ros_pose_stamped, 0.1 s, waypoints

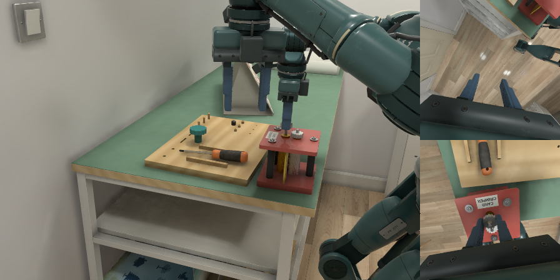R 348 0 955, 0 0 -100, -5 -100 0, 27. L 420 343 1107, 0 -1 -100, -97 -25 0, 46. Base. Camera 351 989 1310, 18 -90 -39, -98 -20 1
right_pose: {position: {x: 0.3485, y: -0.0005, z: 0.9550}, orientation: {x: 1.000, y: -0.025, z: -0.001, w: 0.002}}
right_gripper: {position: 0.0270}
left_pose: {position: {x: 0.4202, y: 0.3432, z: 1.1071}, orientation: {x: 0.789, y: -0.614, z: 0.005, w: 0.002}}
left_gripper: {position: 0.0462}
base: {forward: 0.0000, left: 0.0000, turn_left: 0.000}

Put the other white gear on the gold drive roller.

right_pose: {position: {x: 0.3484, y: -0.0005, z: 0.9494}, orientation: {x: 1.000, y: -0.025, z: -0.001, w: 0.002}}
right_gripper: {position: 0.0200}
left_pose: {position: {x: 0.4197, y: 0.3429, z: 1.1071}, orientation: {x: 0.789, y: -0.615, z: 0.006, w: 0.006}}
base: {forward: 0.0000, left: 0.0001, turn_left: 0.000}
